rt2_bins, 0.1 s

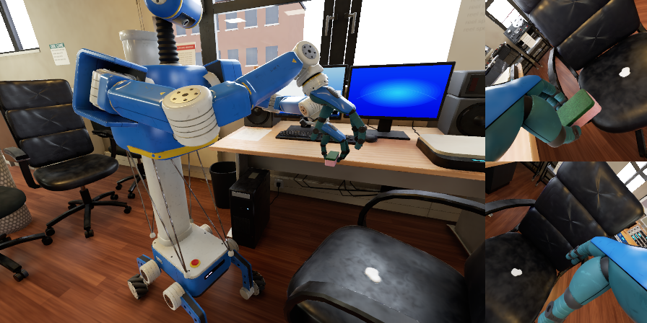R 603 110 952, 0 0 -100, 100 0 0, 96, tips 15 -12 123, 21 106 124, 4 106 125. L 525 367 801, 0 0 -100, -99 -15 0, 31, tips 15 -25 123, 21 -71 125, 5 -71 125. Base. Camera 776 -475 1125, -60 71 -38, 77 64 -4

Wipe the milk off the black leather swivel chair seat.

0 128 128 128 128 128 128 0 128 128 128 128 128 128 128 128 128 128 128 128 128 128 128 212 128 128 128 128 128 128 128 128 128 149 130 118
